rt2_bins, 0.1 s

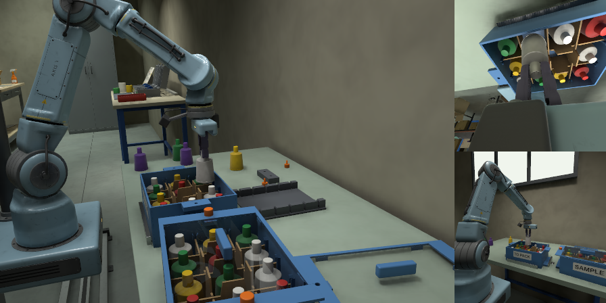R 465 -62 159, 0 -1 -100, 0 -100 1, 15. Base. Camera 253 -996 401, 27 93 -25, 95 -29 -4

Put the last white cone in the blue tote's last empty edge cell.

0 128 128 116 128 128 128 255 128 128 128
